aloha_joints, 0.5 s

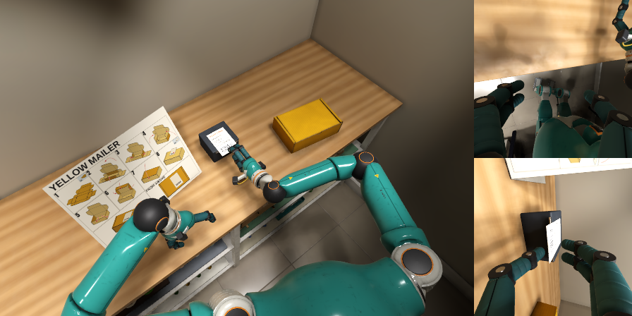R joints 110 36 -79 109 7 -76 91, 617 107 92, 90 35 -28, 26 10 96, 25, tips 0 -21 145, 12 21 146, -12 21 146. L joints 141 120 -76 134 -51 89 -25, 333 286 183, 11 -28 -95, 25 -92 30, 94, tips 0 58 146, 12 -52 147, -12 -54 147. Torso joints 326. Base. Camera 55 226 976, 52 -12 -85, -23 -97 0
[2.454, 2.098, -1.330, 2.343, -0.895, 1.560, -0.432, 0.74, 0.000, 0.058, 0.146, 0.012, -0.052, 0.147, -0.012, -0.054, 0.147, 1.926, 0.623, -1.382, 1.901, 0.127, -1.321, 1.584, 0.20, 0.000, -0.021, 0.145, 0.012, 0.021, 0.146, -0.012, 0.021, 0.146, 0.326, 0.000, 0.000, 0.000]

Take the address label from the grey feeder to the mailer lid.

[2.455, 2.098, -1.329, 2.342, -0.894, 1.562, -0.432, 0.48, 0.000, 0.044, 0.146, 0.012, -0.030, 0.147, -0.012, -0.032, 0.147, 1.895, 0.582, -1.405, 1.783, 0.016, -1.239, 1.615, 0.21, 0.000, -0.023, 0.145, 0.012, 0.022, 0.146, -0.012, 0.021, 0.146, 0.326, 0.000, 0.000, 0.000]
